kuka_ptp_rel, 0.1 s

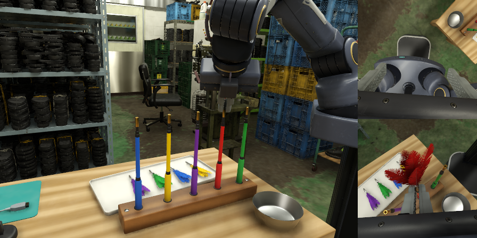R joints 26 48 21 63 -49 106 -19, 452 -426 257, -58 -20 -79, -33 94 1, 5. L joints -64 23 -12 64 -8 109 50, 308 -32 577, 0 0 -100, 0 -100 0, 110. Torso joints 593. Camera 985 -269 384, -85 -44 -29, -47 88 3

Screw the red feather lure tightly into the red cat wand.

R: PTP_REL {A1 1.91, A2 1.28, A3 0.48, A4 -3.97, A5 3.99, A6 2.27, A7 6.18}
R: GRIP(0.0)
